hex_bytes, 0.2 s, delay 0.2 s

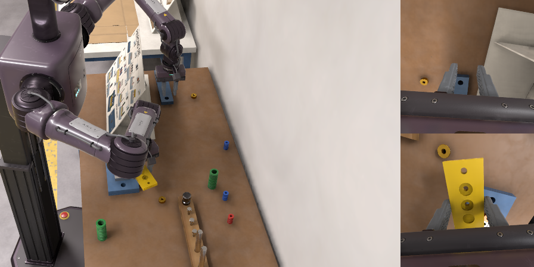R -96 1300 1106, 0 100 -1, -85 0 -53, 54. L -17 1250 1488, 0 100 0, -98 0 -20, 32. Base. Camera 1401, 6 70 71, 100 -8 0

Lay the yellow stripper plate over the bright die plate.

6B58377C88007F895A99E800800800800800800B46800800800
